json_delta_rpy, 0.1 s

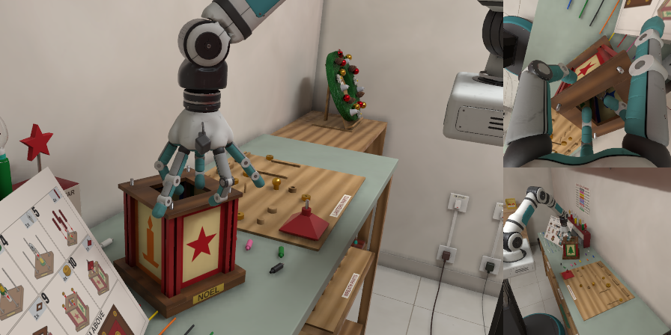R 524 419 198, -1 1 -100, 92 -39 -1, 58, tips 0 -37 140, 104 -34 137, 22 29 137, -22 29 137, -107 -35 134. Base. Camera 155 1086 526, 36 -87 -34, -91 -40 6

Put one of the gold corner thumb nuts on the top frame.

{"arm": {"position": {"x": -0.1, "y": 0.0, "z": 10.9}, "grip": 0.36, "thumb": {"thumb_x": 0.0, "thumb_y": 2.0, "thumb_z": -2.7}, "index": {"index_x": -0.9, "index_y": -0.2, "index_z": 1.7}, "little": {"little_x": -1.0, "little_y": -0.3, "little_z": -1.2}}}
